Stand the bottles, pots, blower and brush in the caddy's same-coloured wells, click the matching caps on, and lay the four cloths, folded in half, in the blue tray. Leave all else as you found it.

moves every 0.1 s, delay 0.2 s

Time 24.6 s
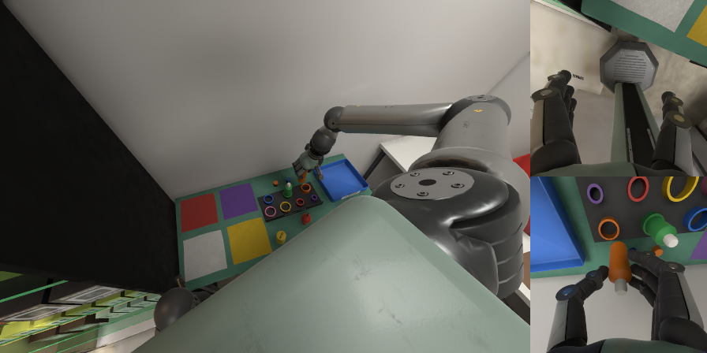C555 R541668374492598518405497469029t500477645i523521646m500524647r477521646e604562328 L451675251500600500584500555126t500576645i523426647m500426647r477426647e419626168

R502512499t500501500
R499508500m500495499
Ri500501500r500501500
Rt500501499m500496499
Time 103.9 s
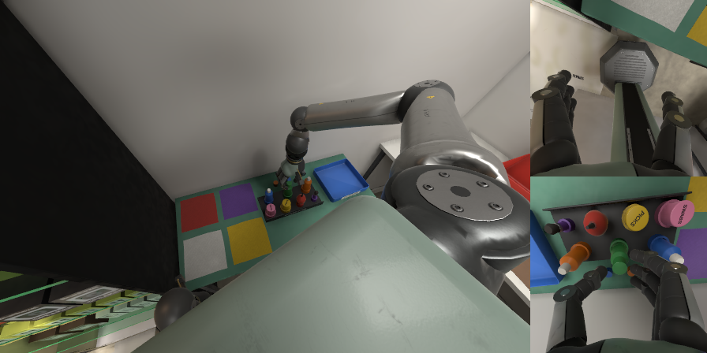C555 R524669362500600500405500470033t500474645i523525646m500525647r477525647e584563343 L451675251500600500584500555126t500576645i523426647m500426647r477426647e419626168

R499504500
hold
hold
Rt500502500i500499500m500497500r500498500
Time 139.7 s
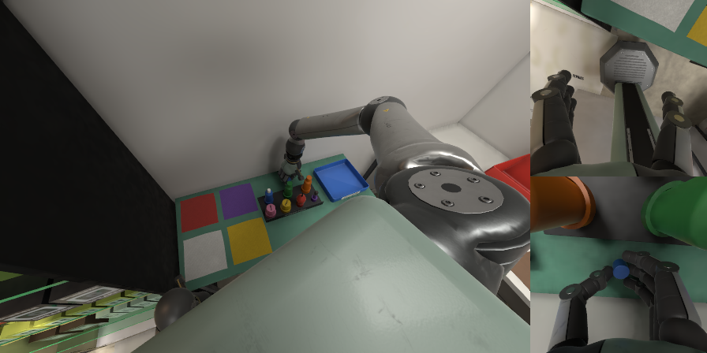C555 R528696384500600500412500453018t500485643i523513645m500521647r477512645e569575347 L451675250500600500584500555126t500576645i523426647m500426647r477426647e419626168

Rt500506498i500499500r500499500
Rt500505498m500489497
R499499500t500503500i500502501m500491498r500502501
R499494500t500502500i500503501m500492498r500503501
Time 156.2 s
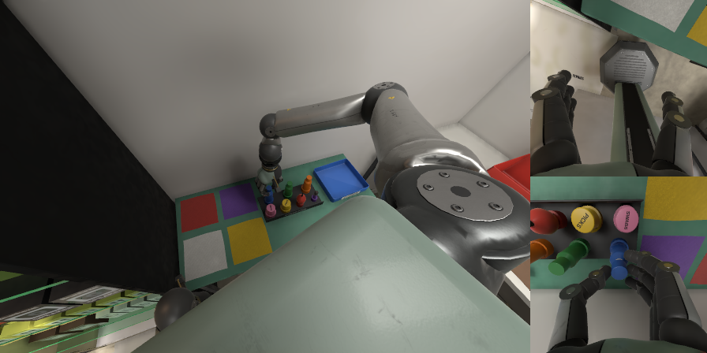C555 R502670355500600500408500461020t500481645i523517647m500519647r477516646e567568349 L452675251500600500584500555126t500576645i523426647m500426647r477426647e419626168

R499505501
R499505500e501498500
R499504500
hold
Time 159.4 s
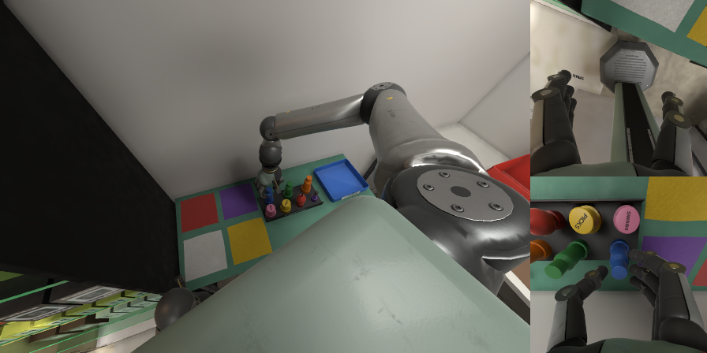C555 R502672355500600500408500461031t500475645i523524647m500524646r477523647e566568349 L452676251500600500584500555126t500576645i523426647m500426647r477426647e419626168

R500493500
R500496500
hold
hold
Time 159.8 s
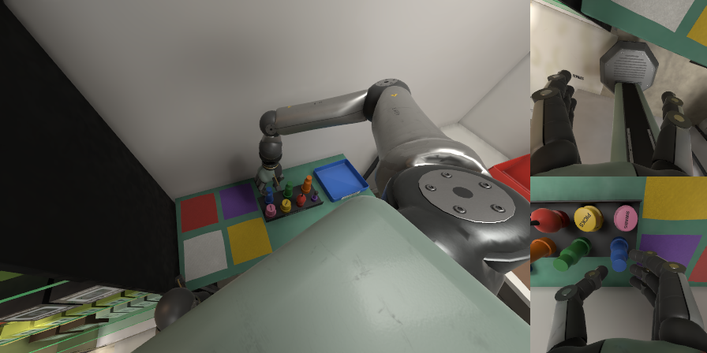C555 R502667355500600500408500461031t500475645i523524647m500524646r477523647e567566350 L452676251500600500584500555126t500576645i523426647m500426647r477426647e419626168

Rt500503499i500498500m500499500r500498500
Rt500506499i500495500m500495500r500495500
hold
Rt500505500i500495500r500495500
Rt500505500i500494500m500495500r500495500
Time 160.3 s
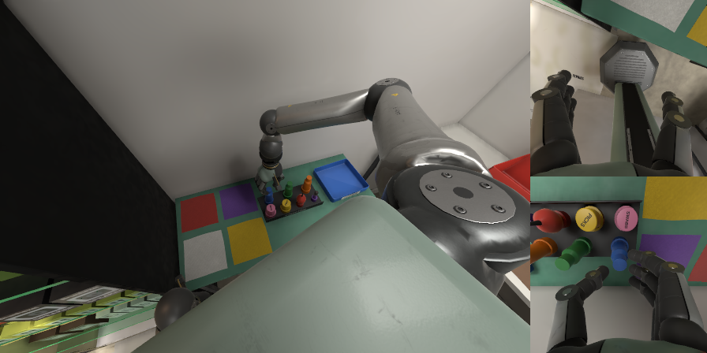C555 R502667355500600500408500461026t500478645i523521647m500522646r477521647e567566350 L452675251500600500584500555126t500576645i523426647m500426647r477426647e419626168

Rt500504500r500495500
Rt500505500i500494500m500496500r500495500
Rt500505500i500494500m500495500r500495500
Ri500494500r500495500
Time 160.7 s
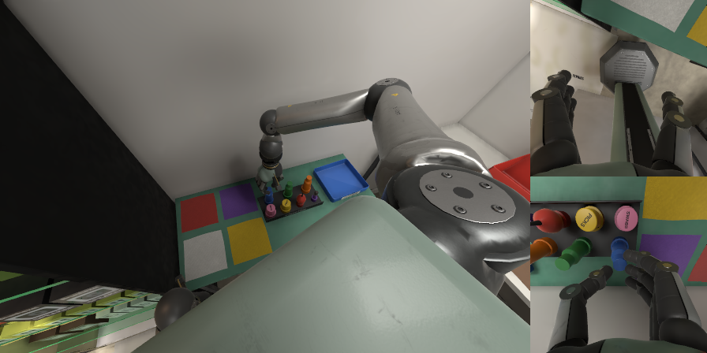C555 R502667355500600500408500461017t500482645i523516647m500517646r477516647e567566350 L452675251500600500584500555126t500576645i523426647m500426647r477426647e419626168

Rt500505500i500494500m500495500r500495500
Rt500505500i500494500m500495500r500495500
Rt500505500i500494500m500495500r500495500
Rt500505500m500495500r500495500
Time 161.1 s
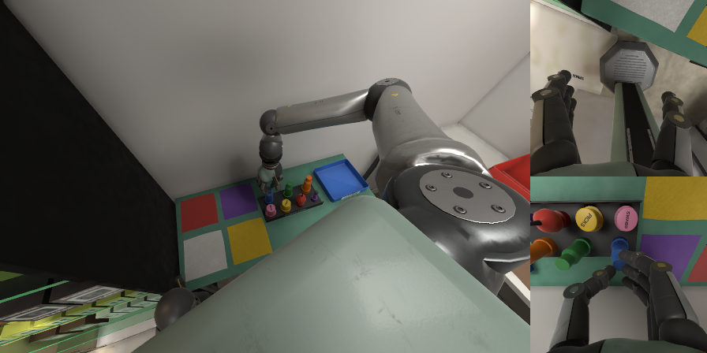C555 R502667355500600500408500461007t500487645i523509647m500512646r477510647e567566350 L452676251500600500584500555126t500576645i523426647m500426647r477426647e419626168

Rt500505500m500495500r500496500
Rt500503499i500498499m500499499r500498499
Rt500512494i500494497m500493497r500493497
Rt500516492i500492496m500491496r500492496
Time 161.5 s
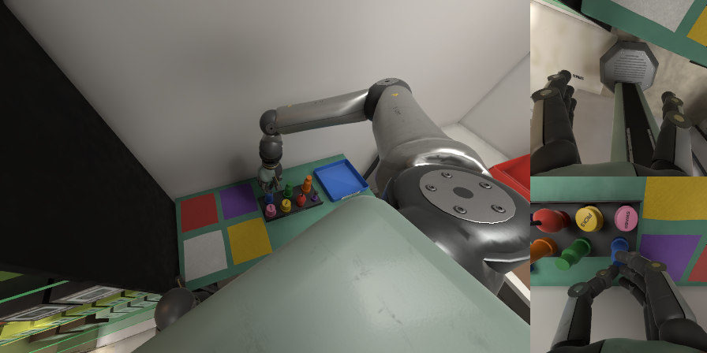C555 R502667355500600500408500461000t500492645i523504647m500507647r477505647e567566350 L452675251500600500584500555126t500576645i523426647m500426647r477426647e419626168

Rt500508496i500496498m500494498r500496499
Rt500500501i500503501m500497499r500502501
Rt500499500r500504502
R499502500t500499500i500504502
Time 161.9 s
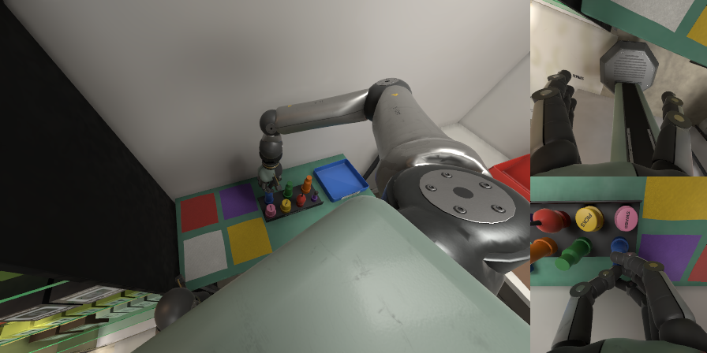C555 R502667355500600500408500461000t500496643i523498644m500509647r477499644e567566350 L452676251500600500584500555126t500576645i523426647m500426647r477426647e419626168

R499503500
R499504500t500501499m500497499
R499504500
R499504500t500502499m500497499
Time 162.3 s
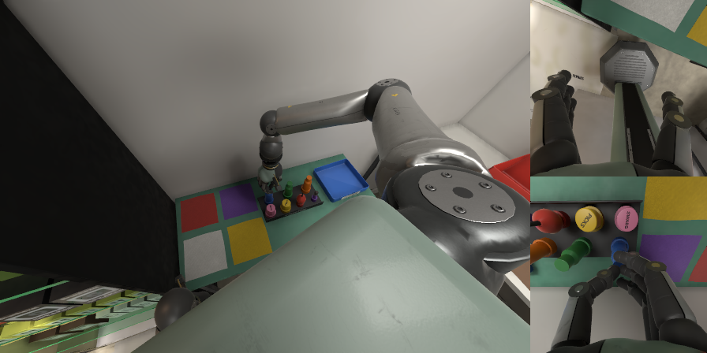C555 R503668355500600500408500461000t500493644i523502646m500508647r477502646e567566349 L452675251500600500584500555126t500576645i523426647m500426647r477426647e419626168

R500505500m500497499
R500506500
R501507500t500512494i500494497m500492497r500495498
R501509500t500522487i500489494m500486494r500489495
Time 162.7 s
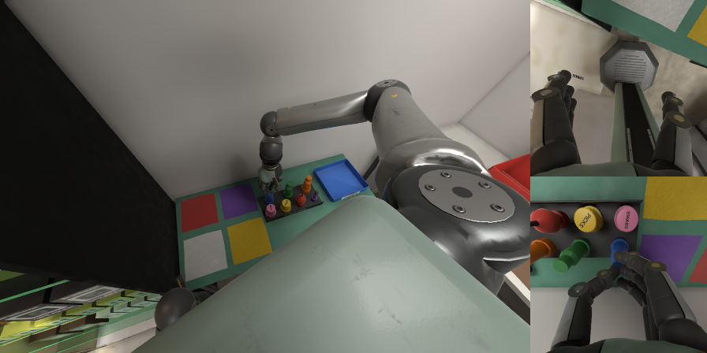C555 R502668355500600500408500461000t500493644i523503646m500508646r477502646e567567350 L452676251500600500584500555126t500576645i523426647m500426647r477426647e419626168

R501510500t500527483i500486493m500483493r500487493
R502511500
R503511500i500495497r500495497
R503512500t500521486i500499499m500480493
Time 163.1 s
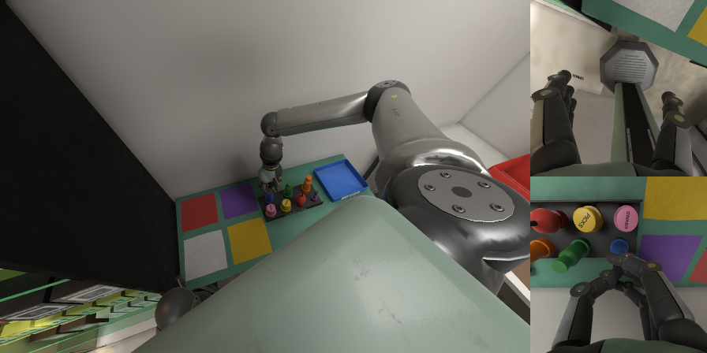C555 R503669356499600500408499461000t500499642i523492641m500510646r477492641e568567350 L452676251500600500584500555126t500576645i523426647m500426647r477426647e420626169

R503514500t500520486r500500501
Rr500500501
hold
hold
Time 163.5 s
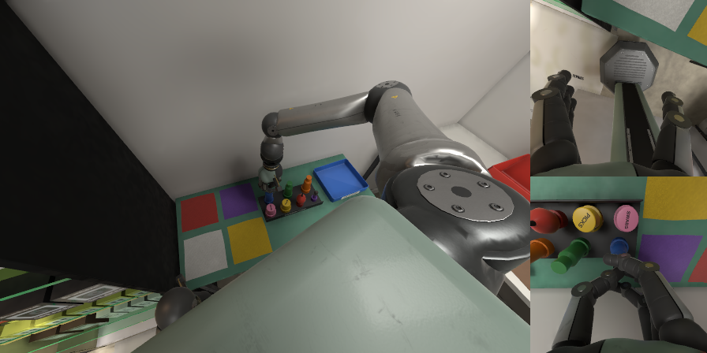C554 R503669356498600500408499461000t500500641i523489639m500511645r477490639e568567350 L452676251500600500584500555126t500576645i523426647m500426647r477426647e420626169

R502510500t500515490i500503502m500483496r500503501
R501507500t500509493i500506503m500487497r500506502
R500504499t500503497i500508505m500491499r500508504
R499501499t500496500i500509505m500494500r500509505
R497498499t500493502i500509505m500497501r500509505
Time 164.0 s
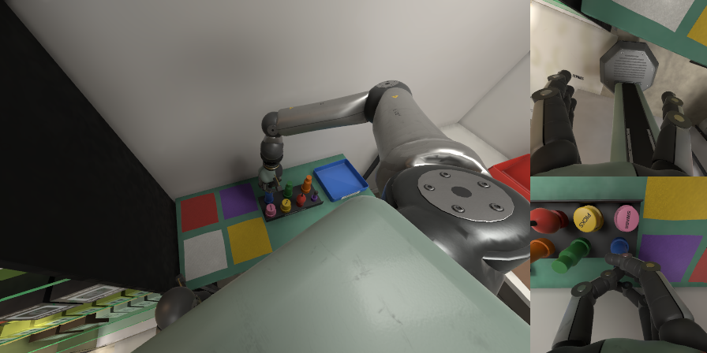C555 R503669356499600500408499461000t500500641i523492641m500511646r477493641e568567350 L452676251500600500584500555126t500576645i523426647m500426647r477426647e420626169

R497496499
Rt500492502i500509502m500503501r500509502
R498499500t500484501i500516501m500512500r500516501
Rt500480501i500516500m500517500r500520500
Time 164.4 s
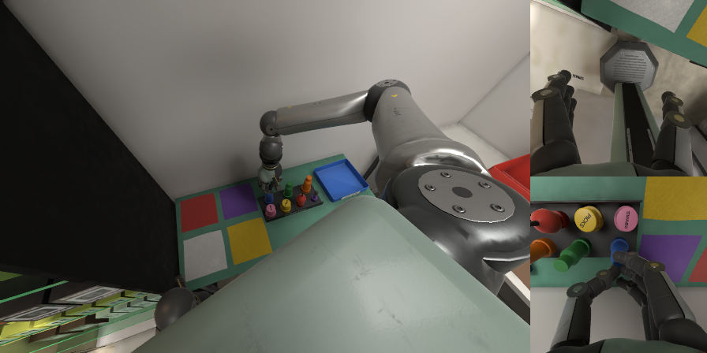C555 R502668355500600500408500461000t500493643i523501646m500509647r477501646e567566349 L452675251500600500584500555126t500576645i523426647m500426647r477426647e419626168

Ri500517500r500517500
Ri500512500r500511500
Rm500503500
hold
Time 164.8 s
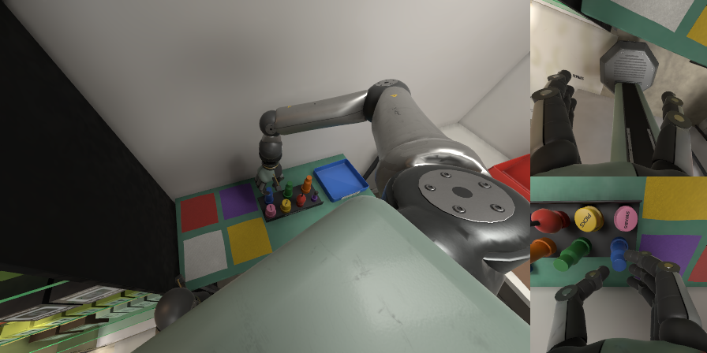C555 R502667355500600500408500461028t500477644i523517646m500523647r477519647e567566349 L452675251500600500584500555126t500576645i523426647m500426647r477426647e419626168

Rt500500501
hold
Rt500501501m500499500
Rt500501500m500499499
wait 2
R499504500
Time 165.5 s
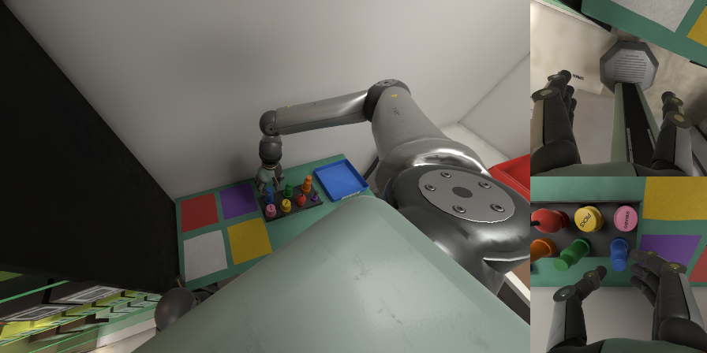C555 R502667355500600500408500461034t500473645i523524647m500524647r477524647e567566349 L452675251500600500584500555126t500576645i523426647m500426647r477426647e419626168

R499507500
R499509500
R499510500
R499509501
R499508501
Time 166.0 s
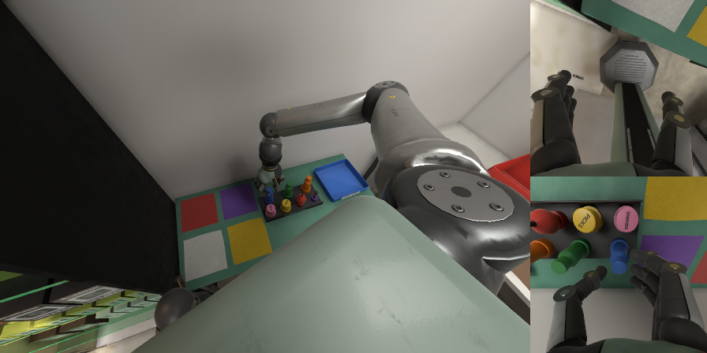C555 R502670355500600500408500461033t500474645i523524647m500524646r477524647e567568349 L452675251500600500584500555126t500576645i523426647m500426647r477426647e419626168

hold
hold
Rt500502500i500498500m500499500r500498500
Rt500505500i500495500m500496500r500495500
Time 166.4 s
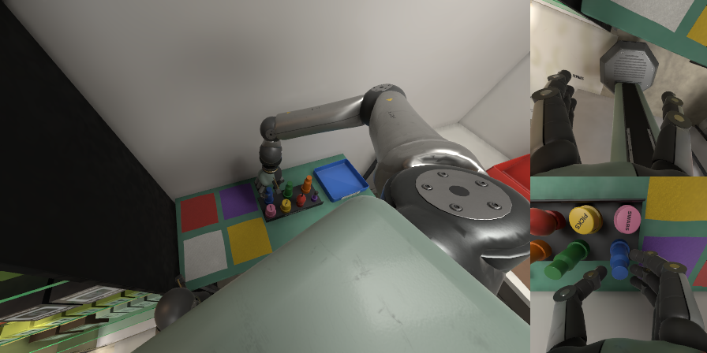C555 R502673355500600500408500461033t500474645i523524647m500524646r477524647e566569349 L452675251500600500584500555126t500576645i523426647m500426647r477426647e419626168

hold
Rt500505500i500495500m500496500r500495500
Rt500504500m500496500
Rt500503499m500499500r500498499
Rt500506498i500497499m500497499r500496499
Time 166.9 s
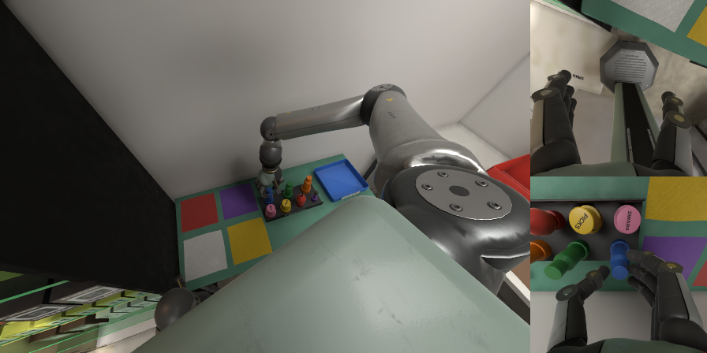C555 R502673355500600500408500461025t500478645i523520647m500521646r477520647e566569349 L452675251500600500584500555126t500576645i523426647m500426647r477426647e419626168

Rt500507498i500496499m500497499r500496499
Rr500496499
Rm500496499
Ri500498500m500495499
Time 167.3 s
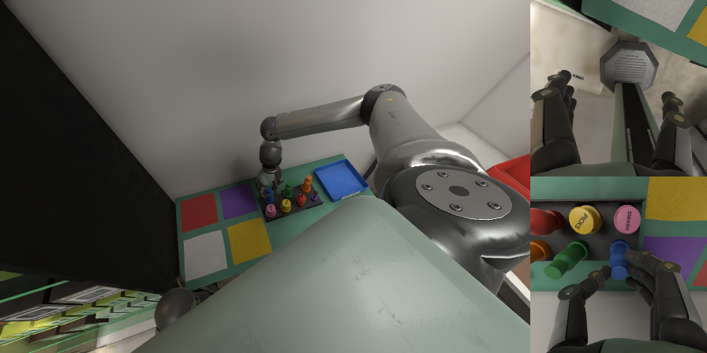C555 R502673355500600500408500461020t500482644i523517646m500519646r477516646e566569349 L452675251500600500584500555126t500576645i523426647m500426647r477426647e419626168

Rt500503499r500499500
Rt500502500m500496500
Rt500501500i500501500m500497500r500501501
R498499500t500499500
R498497500i500502500
R499496500m500498499r500501500
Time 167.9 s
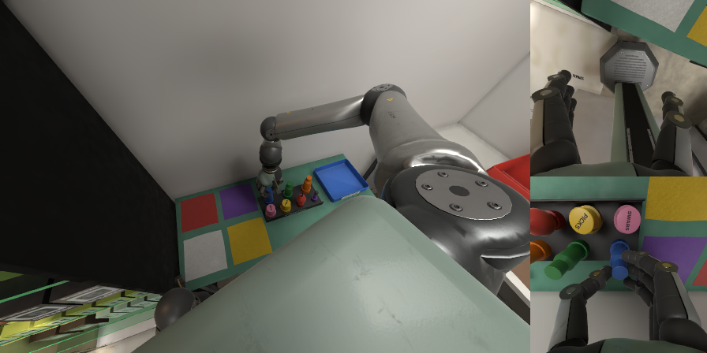C555 R502673355500600500408500461020t500483644i523514646m500520647r477514646e566569349 L452675251500600500584500555126t500576645i523426647m500426647r477426647e419626168

R499497501r500501500
R499498501
hold
Rt500503499i500499500m500497499r500499500
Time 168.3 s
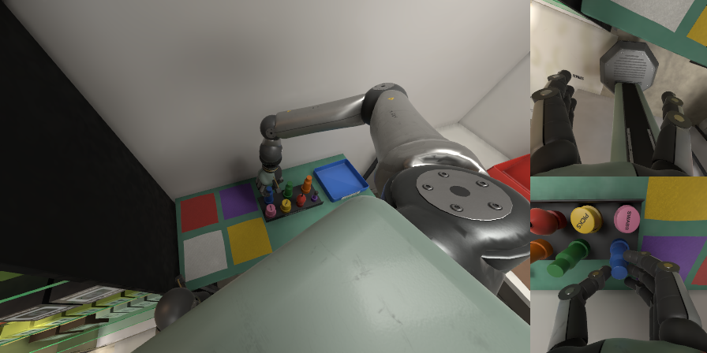C555 R502671355500600500408500461021t500481644i523516646m500519647r477515646e567568349 L452675251500600500584500555126t500576645i523426647m500426647r477426647e419626168

hold
Rt500504499
R498502500
R498503500t500502500
R499504500t500501500
R499504500i500501500r500501500
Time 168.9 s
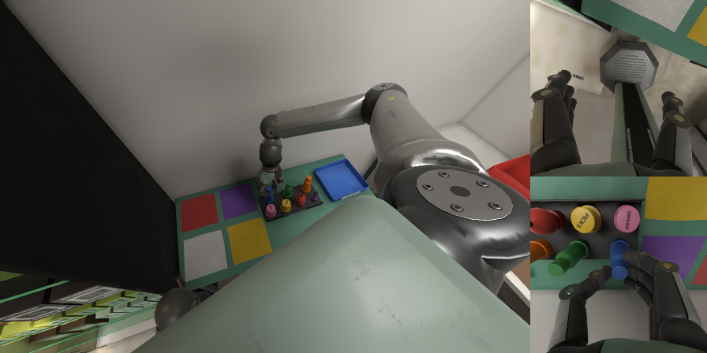C555 R502671355500600500408500461019t500482644i523515646m500519646r477514646e567568349 L452675251500600500584500555126t500576645i523426647m500426647r477426647e419626168

R499503500t500501500m500498500
Rt500499500
hold
Rr500501500
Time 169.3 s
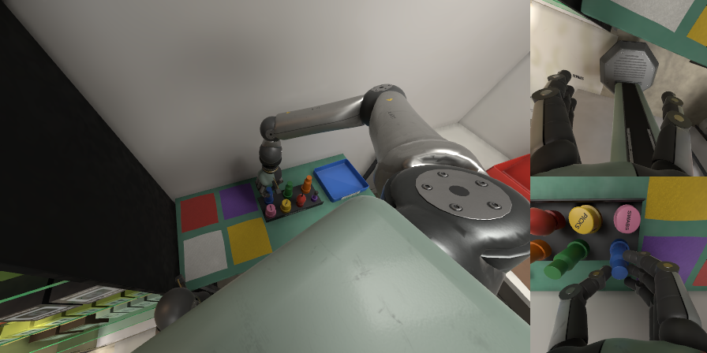C555 R502673355500600500408500461020t500482645i523515646m500519647r477515646e566569349 L452675251500600500584500555126t500576645i523426647m500426647r477426647e419626168

Rm500499499
Rm500499500
R499501500m500501500
Ri500501500
Rt500499500i500502500m500502500r500501500
Rt500498500m500502500r500502500
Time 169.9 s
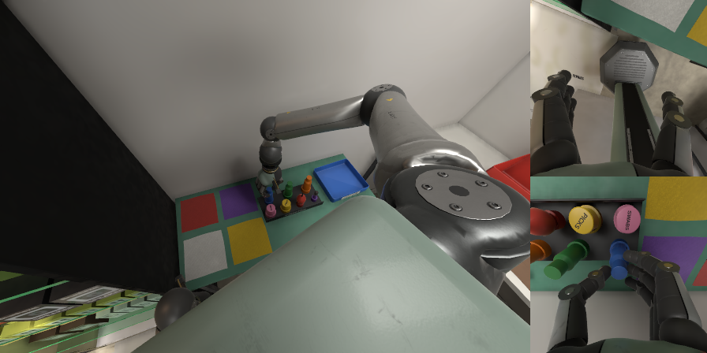C555 R502673355500600500408500461021t500481645i523516646m500519647r477516646e566569349 L452676251500600500584500555126t500576645i523426647m500426647r477426647e419626168

Rt500496500i500504500m500504500r500504500
Rt500493500i500507500m500506500r500508500
Rt500493500i500508500r500508500
Rm500503500
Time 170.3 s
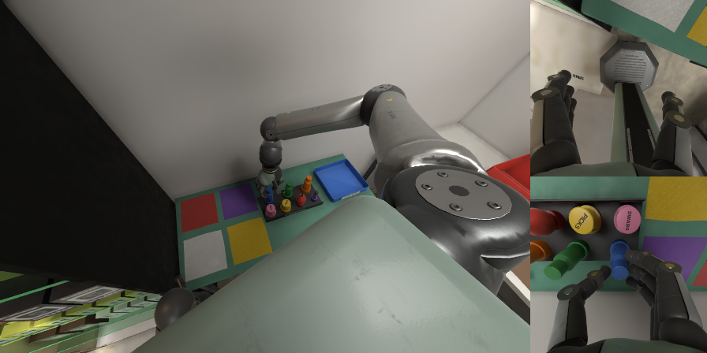C555 R502673355500600500408500461026t500479645i523518646m500522647r477518646e566569349 L452675251500600500584500555126t500576645i523426647m500426647r477426647e419626168

Ri500504501
hold
hold
Rr500501500
hold
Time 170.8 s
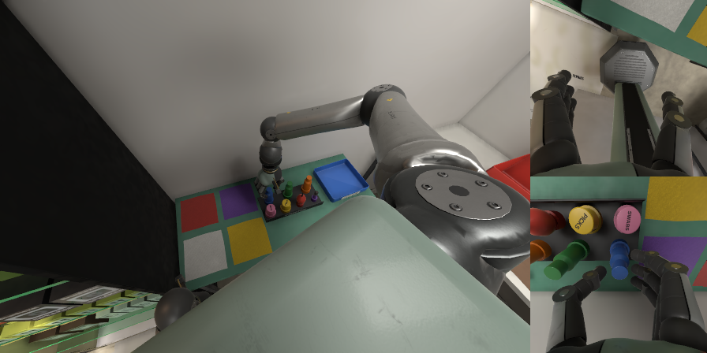C555 R502673355500600500408500461036t500472645i523526647m500526647r477526646e566569349 L452676251500600500584500555126t500576645i523426647m500426647r477426647e419626168

hold
R499494500t500496500i500503500m500503500r500504500
R498488500t500493500i500507500m500507500r500507500
R497483498e503488502
R495482493e501489502
R490489482500501500500
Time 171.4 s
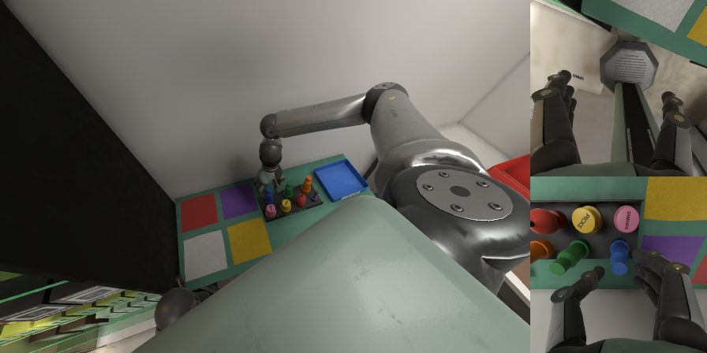C555 R502669355500600500408500461044t500469645i523530647m500530647r477530646e567568349 L452675251500600500584500555126t500576645i523426647m500426647r477426647e419626168

R485498472500502500500
R481504465500503499500
R479506462500504499500e477506504
R479506461499504500500e475500505
